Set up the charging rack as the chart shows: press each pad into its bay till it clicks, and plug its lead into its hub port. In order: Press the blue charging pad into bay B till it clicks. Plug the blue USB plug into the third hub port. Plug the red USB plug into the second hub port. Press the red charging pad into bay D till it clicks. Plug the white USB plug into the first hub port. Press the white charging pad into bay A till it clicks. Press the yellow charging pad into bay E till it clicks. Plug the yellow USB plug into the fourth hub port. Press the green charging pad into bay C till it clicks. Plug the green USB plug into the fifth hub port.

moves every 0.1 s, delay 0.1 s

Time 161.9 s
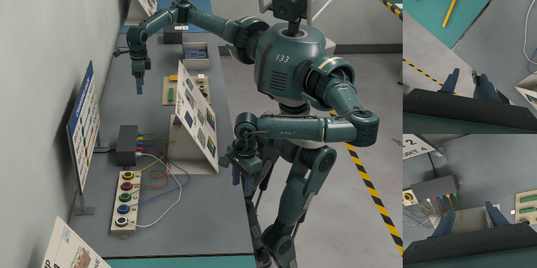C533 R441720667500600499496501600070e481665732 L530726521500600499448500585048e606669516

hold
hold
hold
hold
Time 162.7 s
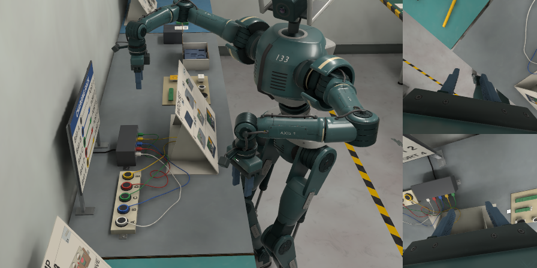C533 R441717669500600499496501600070e482665733 L530726521500600499448501585048e606669516

hold
hold
hold
hold
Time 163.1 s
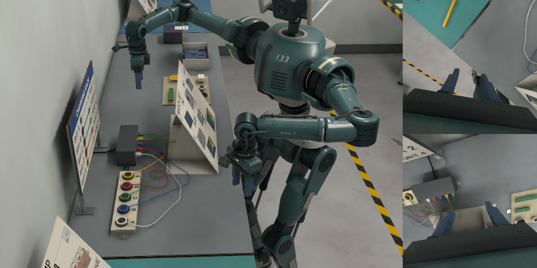C533 R441717669500600499496501600070e482665733 L530726521500600499448501585048e606669516

done
